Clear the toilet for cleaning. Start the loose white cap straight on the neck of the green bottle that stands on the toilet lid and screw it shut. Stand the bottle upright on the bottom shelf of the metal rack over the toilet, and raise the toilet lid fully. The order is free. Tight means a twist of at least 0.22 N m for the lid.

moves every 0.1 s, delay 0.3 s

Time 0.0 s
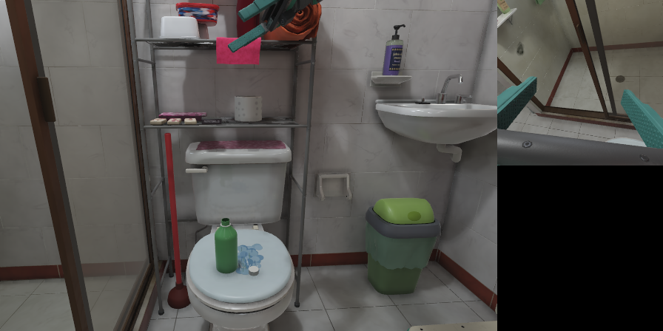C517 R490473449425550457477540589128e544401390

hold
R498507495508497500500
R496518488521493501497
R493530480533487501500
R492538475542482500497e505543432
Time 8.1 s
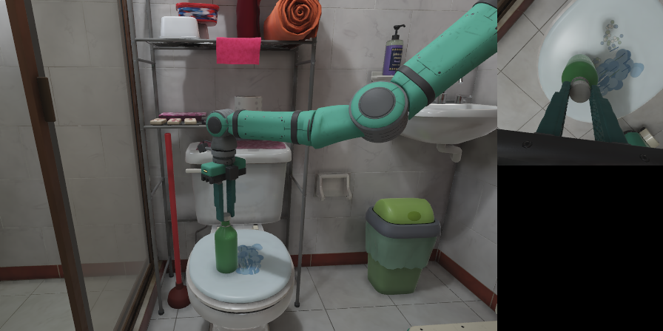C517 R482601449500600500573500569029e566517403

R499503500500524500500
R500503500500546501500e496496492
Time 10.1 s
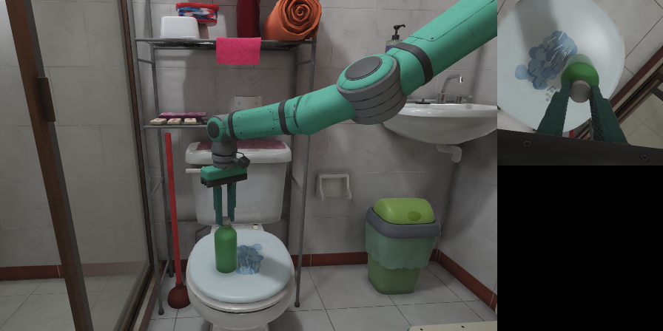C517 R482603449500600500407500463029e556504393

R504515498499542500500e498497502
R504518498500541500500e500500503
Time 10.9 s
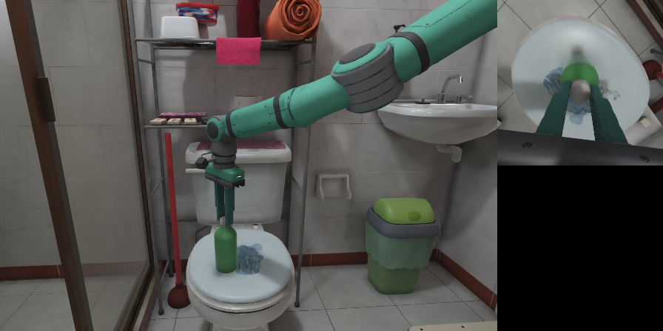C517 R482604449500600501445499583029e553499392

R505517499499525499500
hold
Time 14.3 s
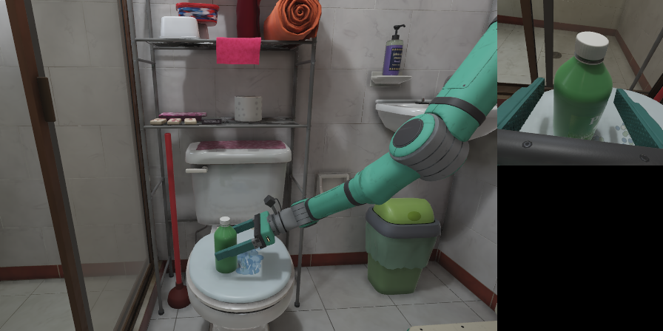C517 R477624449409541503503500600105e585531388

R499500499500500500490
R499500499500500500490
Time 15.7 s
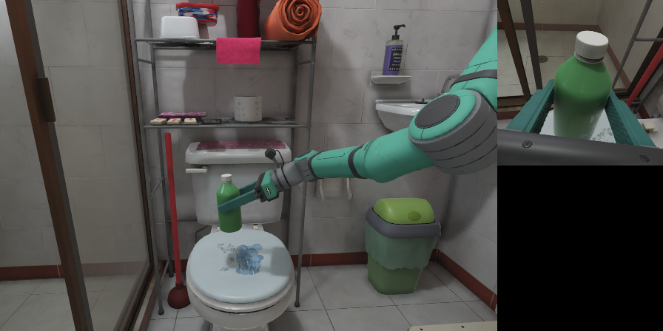C517 R480589455414549516520502598069e577517362

R505449536501524498500
R506448535503524499500
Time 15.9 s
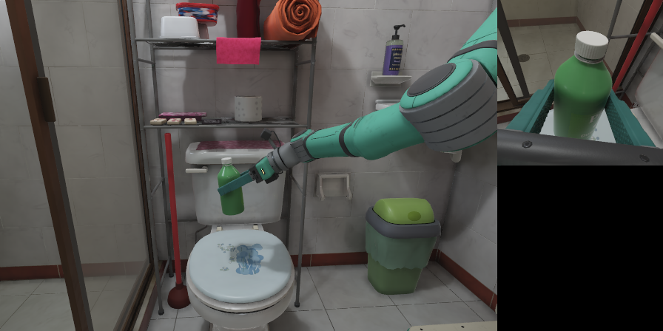C517 R481578463421554529536502593069e569507357

R506447536504523501500
R506447535505523503500
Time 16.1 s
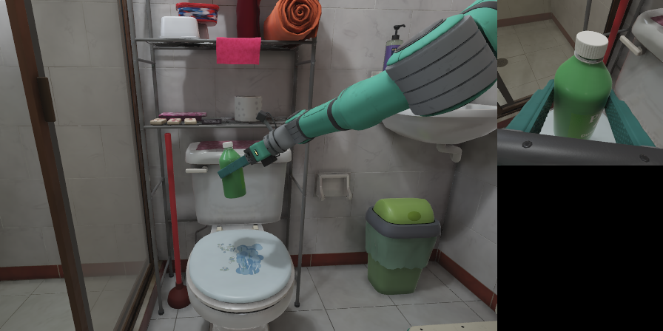C517 R483565472431557545555501583069e557487353

R507447536506523504500
R506446534507522505500
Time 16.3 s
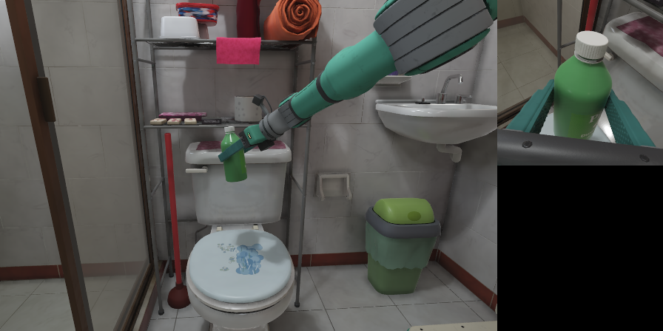C517 R484556478438556555566499575069e554480353

R507448533507521506500
R508453530506520505500
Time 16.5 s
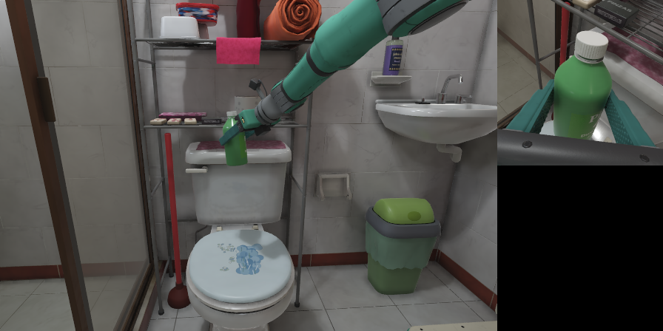C517 R486542487450552569580498560069e548464354

R510462526505517503500
R509472521503514501500
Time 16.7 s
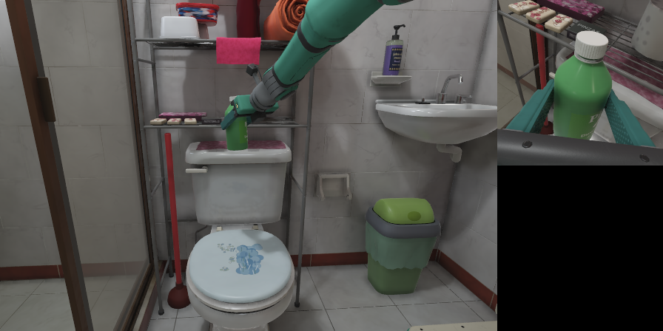C517 R487534493458548577587498549069e547460355

R506483513501509501500
R503492506
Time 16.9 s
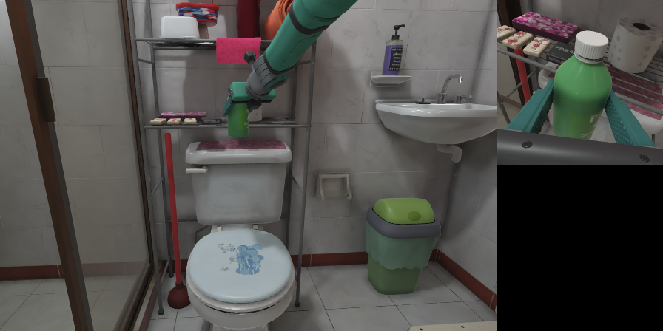C517 R489522501471542586595500532069e544450359

R500498501500501500500
hold
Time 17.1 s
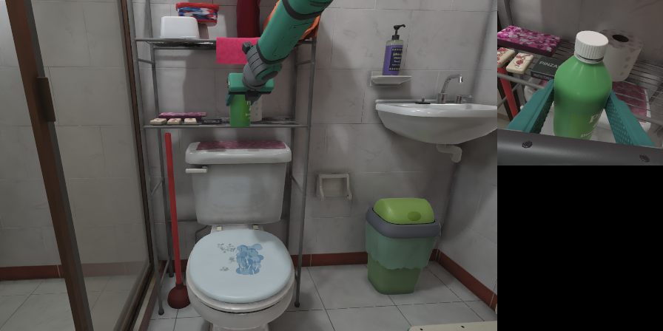C517 R491518504477541588597500525069e543448361

hold
R497500512
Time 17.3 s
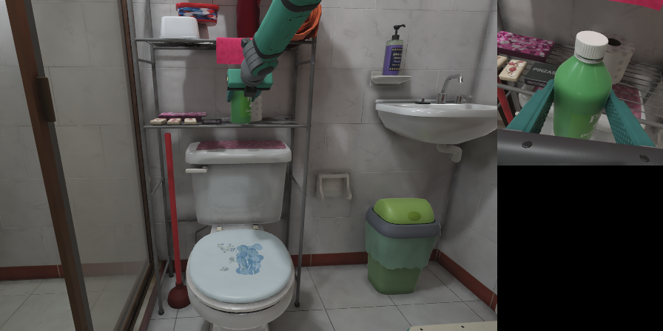C517 R492516505480541589598500522069e542445362

R494500524
R493501532
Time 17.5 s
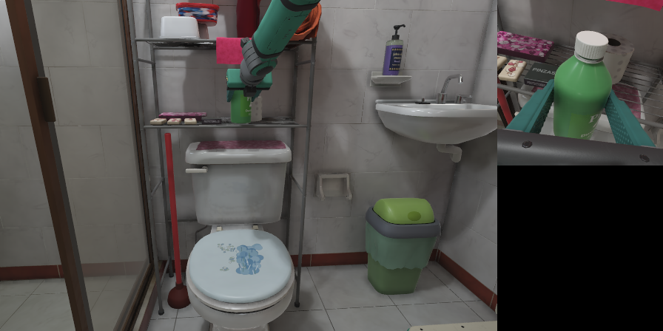C517 R492516505480541589598500521069e542445362

R491501535
R491501538
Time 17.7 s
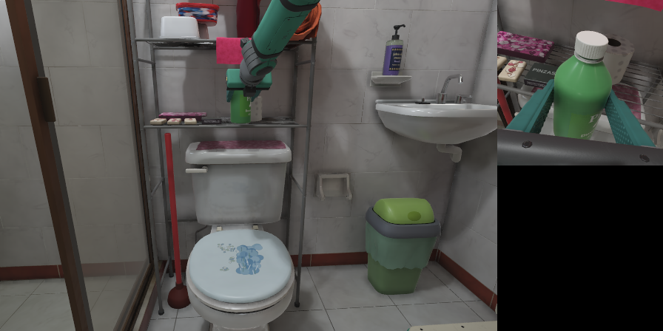C517 R491516509481541589598500521069e540446368

R490501536
R491502533
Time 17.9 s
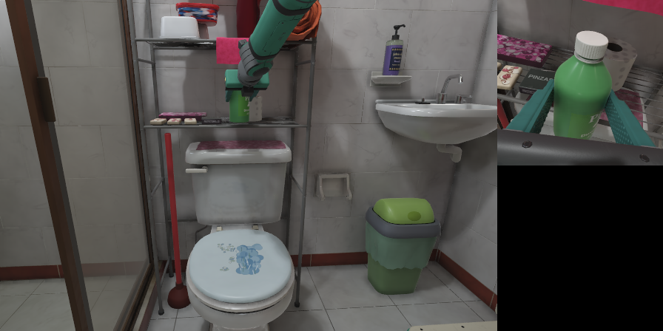C517 R489516516481541589598500521069e538446375

R492505529
R495509517
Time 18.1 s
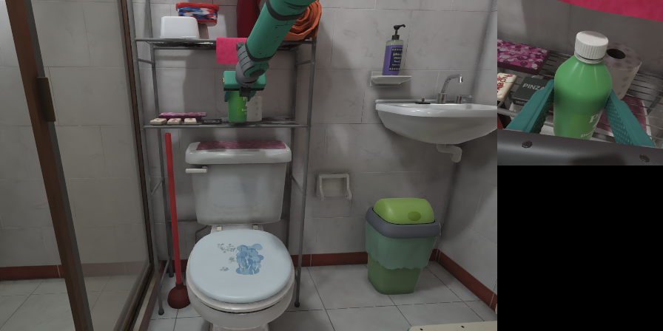C517 R487517525481541589598500521069e537447383

R499511506
R500507500
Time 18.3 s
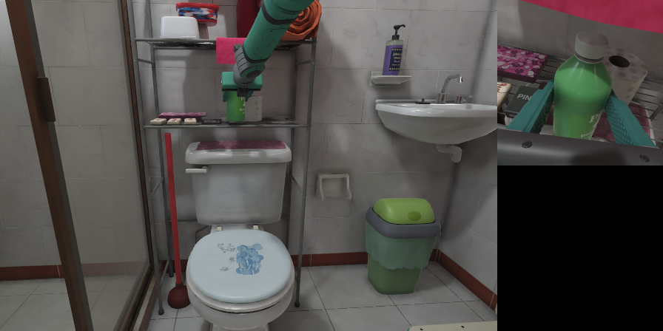C517 R485518532481541589598500521069e536449391

R500502500501500500521
R501502500
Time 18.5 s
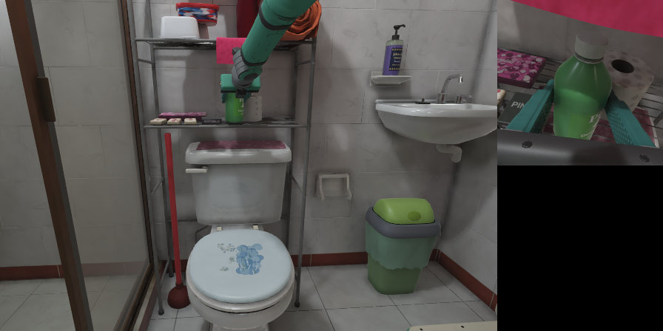C517 R484520535480541589598500521069e536451392

R501501501
hold
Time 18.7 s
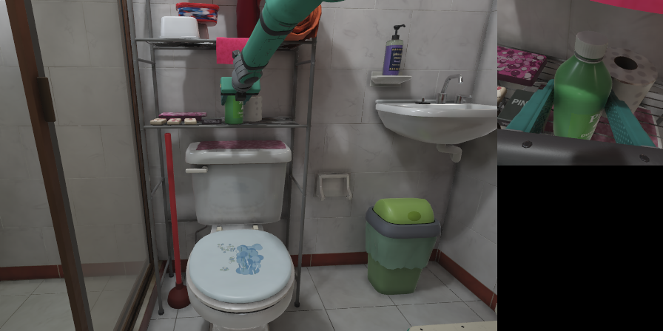C517 R484521535480540589598500522069e536452392

hold
hold
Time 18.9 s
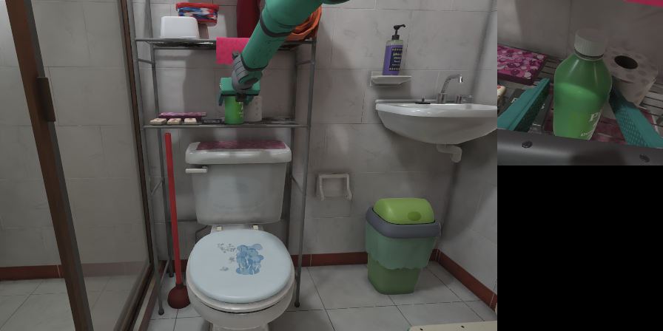C517 R484521535480540590598500522090e536453392

R501500500
hold
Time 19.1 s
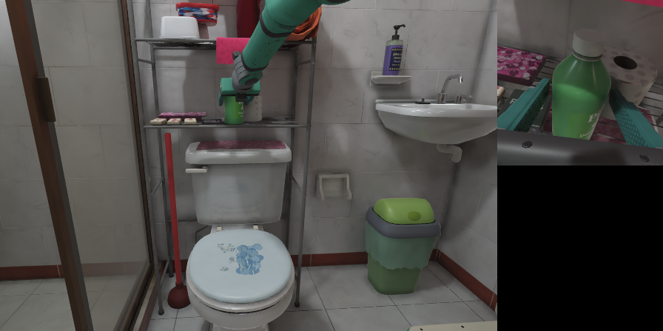C517 R484522535480540590598500522090e536453392

R500500498
hold
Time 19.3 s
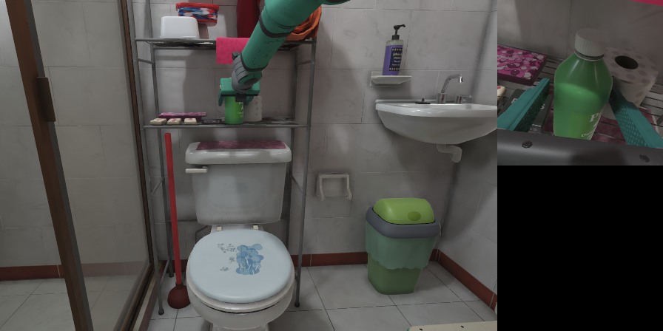C517 R484522535480540590598500522090e536453392

R499499499
hold
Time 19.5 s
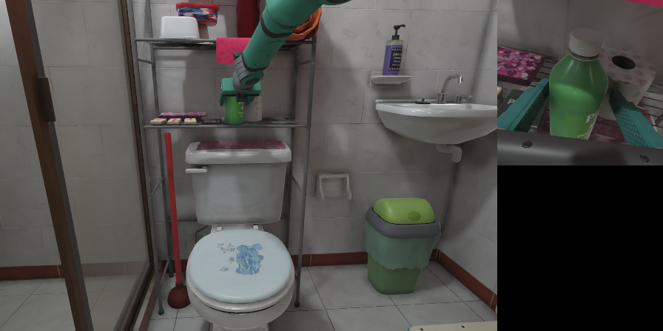C517 R485522536481540590598500521090e537453392

hold
R503499487
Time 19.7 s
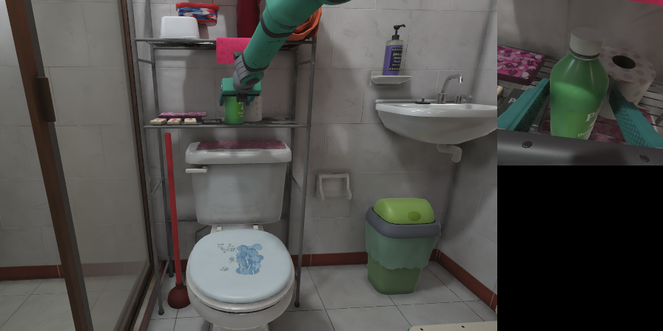C517 R485522535480540589598500522090e537453392

R507498473
R509497462
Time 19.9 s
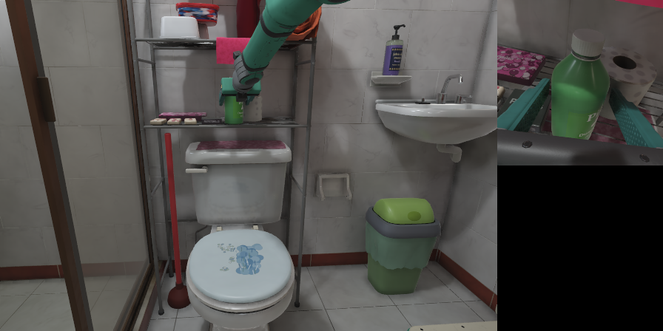C517 R485521535480540589598500522090e537453392

R511498458499501500495
R510504452498500499500
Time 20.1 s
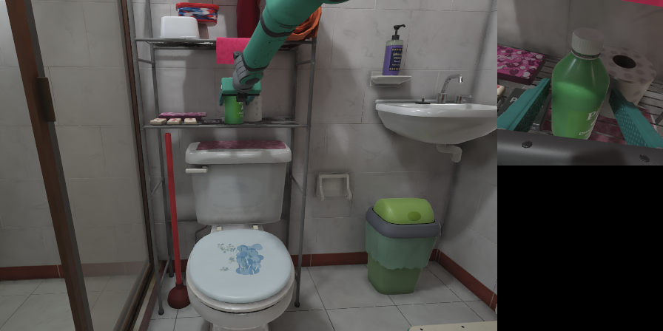C517 R485521531480540589598500522090e537452385

R509512450497499498487
R507523449495499498500
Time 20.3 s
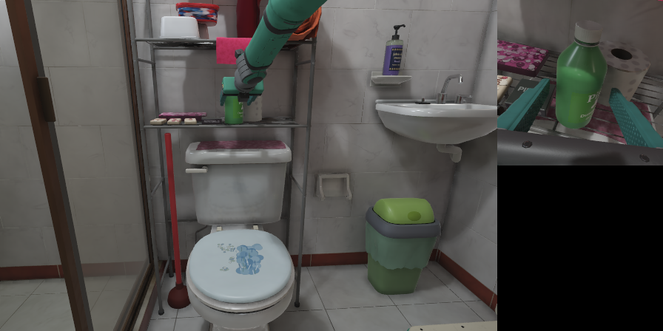C517 R487521525480540589598500522090e538452381

R505534449492498497487
R504540450491497496500
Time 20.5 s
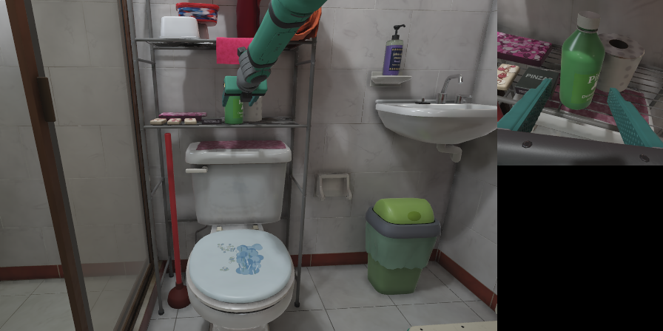C517 R490522511480542588597500523072e541450367

R504542450491497496486
R504543450490497496500
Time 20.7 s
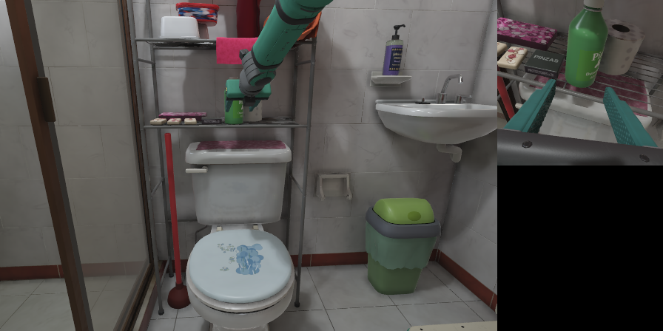C517 R491528500479546586597499524060e543448361

R503543450490496497486
R504543451490496497500
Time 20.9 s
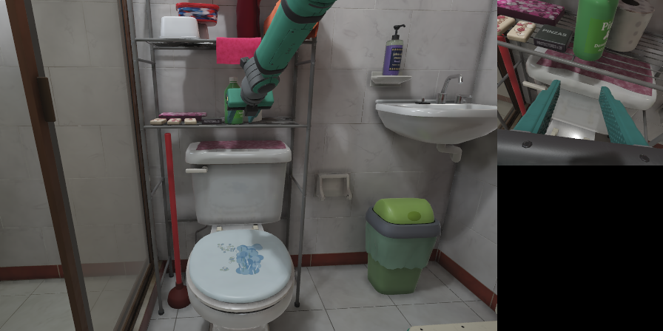C517 R492537489478552582596498527046e545448356

R504543450490496497489
R504543452491497497500
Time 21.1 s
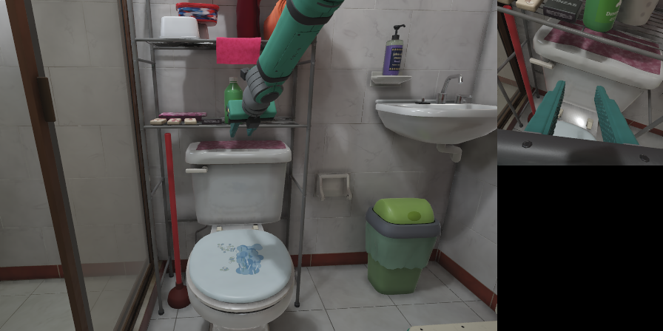C517 R493547478477559578596498529032e546447353

R504544453491498497491
R505546455491498497500
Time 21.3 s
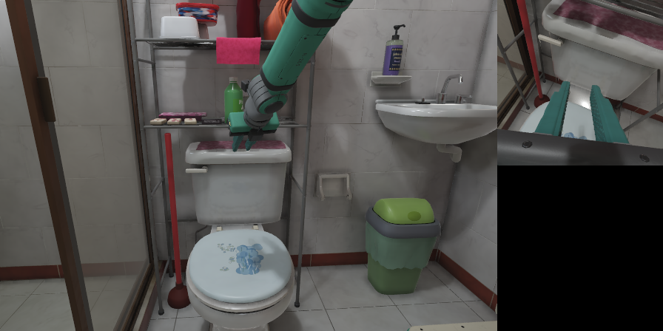C517 R493554470477563574595498532031e547447352

R505547457491499498496e500509502
R505548459491500498500e499513505
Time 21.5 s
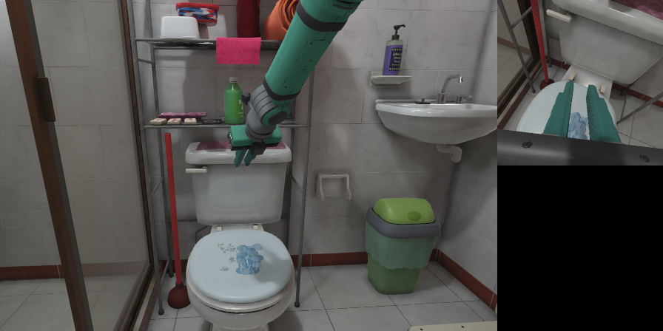C517 R494566456476569568594498535011e548449349

R505549462492501498495e500518505
R506548466493502499500e500522506
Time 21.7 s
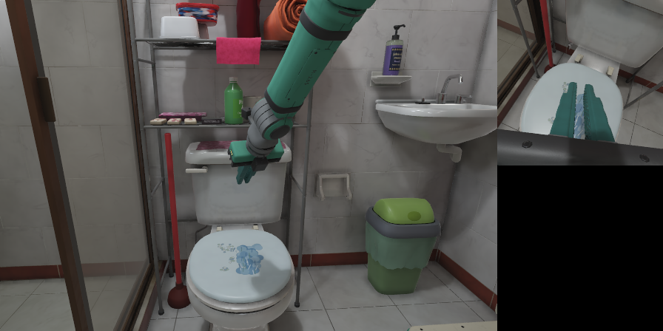C517 R495576446477574563593499536004e549451349

R506546469494503499500e502525505
R506547471494504499500e506532503
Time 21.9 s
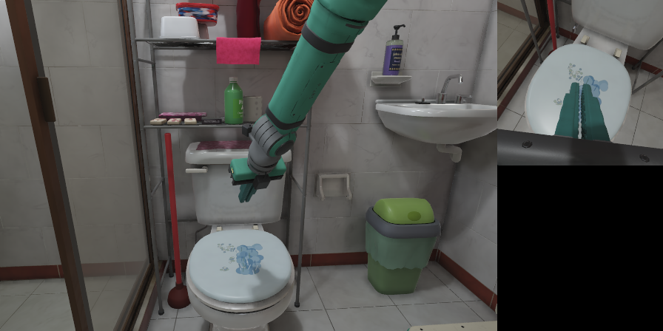C517 R496587437478578558593500536000e549456350

R506551472494505499500e509539503
R507554473494505498500e511543506
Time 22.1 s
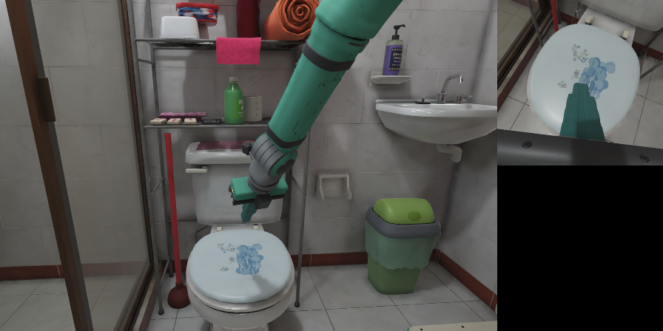C517 R497598430480581555594501534000e549462351

R507554473494506498500
R507551474495506499500
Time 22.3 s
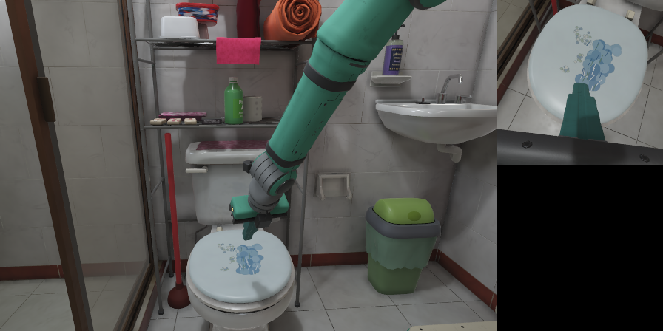C517 R499608424483583553595501530000e552471351

R506548477496506499500e519548511
R505540481496505499500e520543511
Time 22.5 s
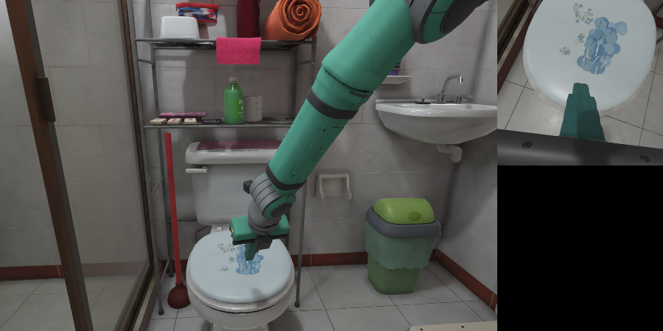C517 R500621418486586550597500526000e554481353

R504529485497503499500e516532510
R502516491498501500500e509517507
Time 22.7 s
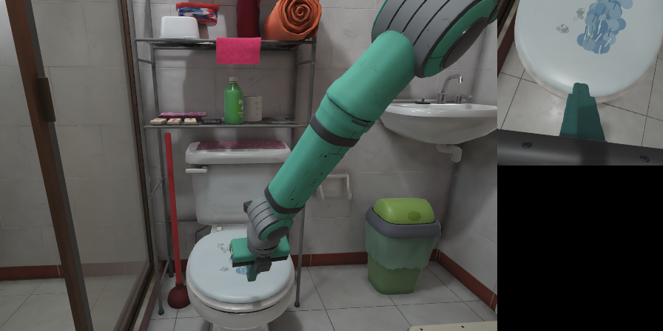C517 R502632412490587548598500521000e559492356

Re502505502
hold
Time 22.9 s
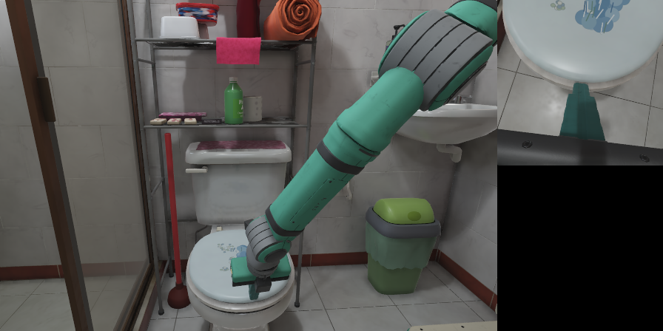C517 R503640408492588546599500517000e563500358

hold
hold
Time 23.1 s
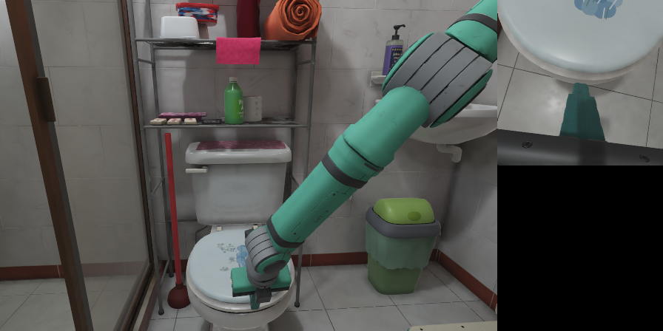C517 R503642407493589546599499516000e564501359

hold
R499500500
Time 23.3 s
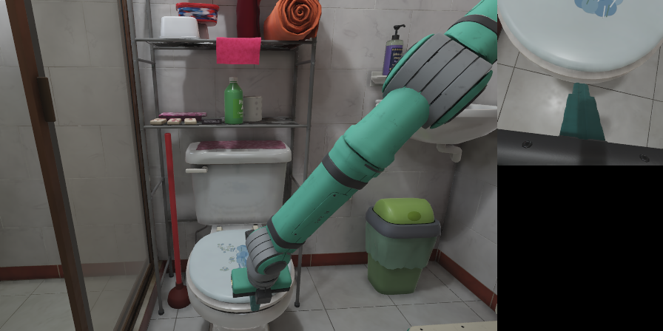C517 R503643407493589545599500516000e563501359

R498500500
hold
hold
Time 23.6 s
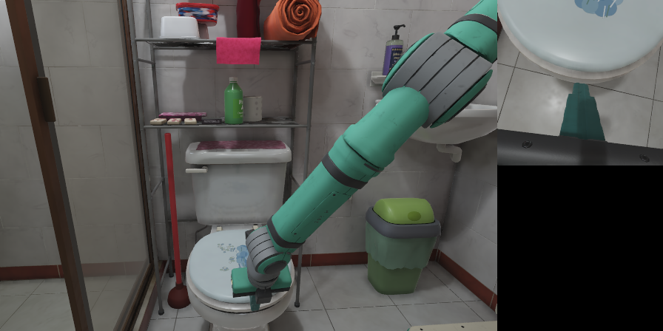C517 R503643407493589545599500517000e563501359

R500507504499501500500
R499515508498501499500e504516518
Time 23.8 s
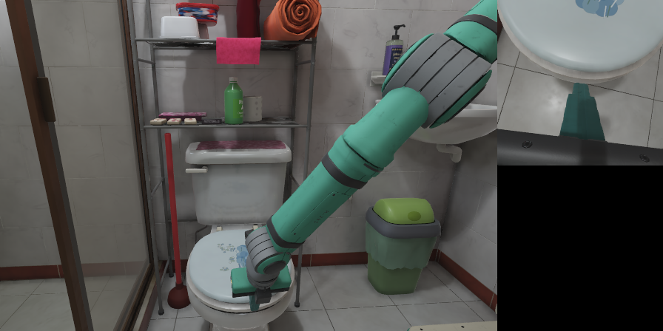C517 R503643407492589545599500517000e563501359

R499517510497500499500e506519521
R499514510497500500500e505515518
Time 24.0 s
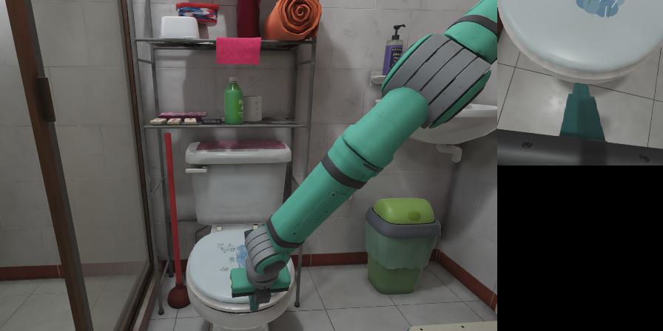C517 R503643407492589545599500517000e563502361

R499508512e502509513
R499503511e500504508
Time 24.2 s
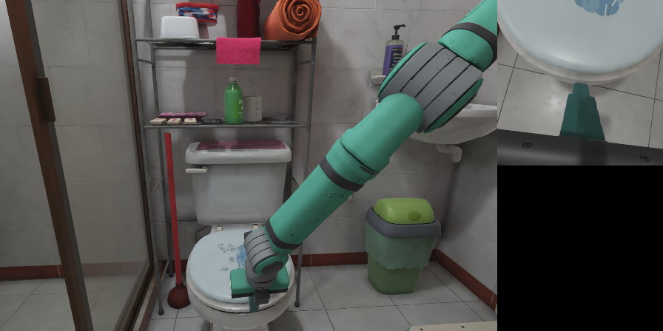C517 R503646409493590544599499516000e564505363

R498500508e500501504
R499500506
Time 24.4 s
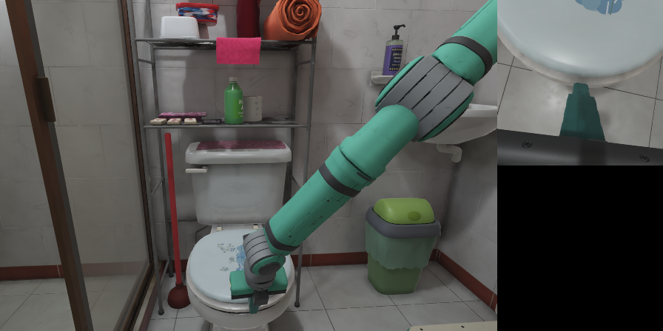C517 R503649411494591542599499515000e565509369

R500494504502500500500
R500485505505500501500
